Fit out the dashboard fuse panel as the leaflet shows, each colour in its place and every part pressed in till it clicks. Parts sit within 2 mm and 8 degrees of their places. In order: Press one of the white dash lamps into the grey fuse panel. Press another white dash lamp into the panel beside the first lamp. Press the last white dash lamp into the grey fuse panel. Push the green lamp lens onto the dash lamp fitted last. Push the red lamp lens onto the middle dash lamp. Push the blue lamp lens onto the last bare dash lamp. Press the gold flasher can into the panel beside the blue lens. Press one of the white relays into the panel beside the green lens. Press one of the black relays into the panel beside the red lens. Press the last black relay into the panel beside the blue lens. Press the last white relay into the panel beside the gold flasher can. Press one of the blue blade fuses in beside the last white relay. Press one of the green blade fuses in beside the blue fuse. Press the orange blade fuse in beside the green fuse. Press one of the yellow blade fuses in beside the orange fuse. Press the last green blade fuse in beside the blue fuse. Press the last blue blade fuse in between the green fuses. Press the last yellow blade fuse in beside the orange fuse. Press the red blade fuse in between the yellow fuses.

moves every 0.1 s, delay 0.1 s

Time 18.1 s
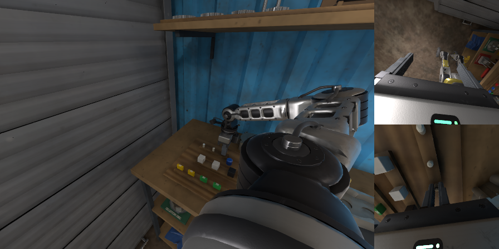C533 R544619370500600500554500584011e585535319 L395542201500600500553500585110e426491136 E442532

R515474505e509500488
R526474508e509501487
R535477511e509500486
R540481513
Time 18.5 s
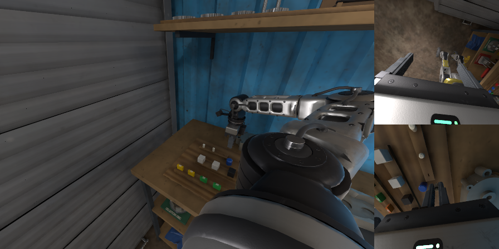C533 R553609373500600500554500584011e588535314 L395543201500600500553500585110e426491136 E442532

R542485514
R543488514
R544490514
R544492514
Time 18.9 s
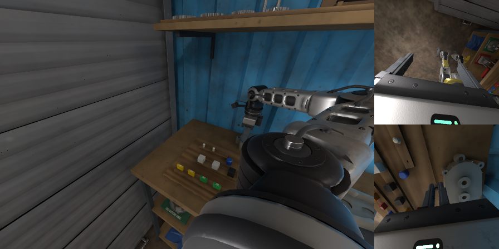C533 R571602379500600500554500584011e590534311 L395542201500600500553500585110e426491136 E442532

R542493513e498504504
R534495511
R526497509
R518498506
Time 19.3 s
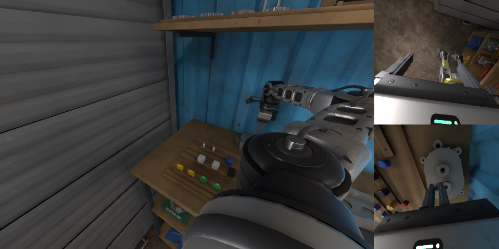C533 R589599385500600500554500584011e589535313 L395542201500600500553500585110e426491136 E442532

R512498503500501500500
R506499502
R502500501
hold
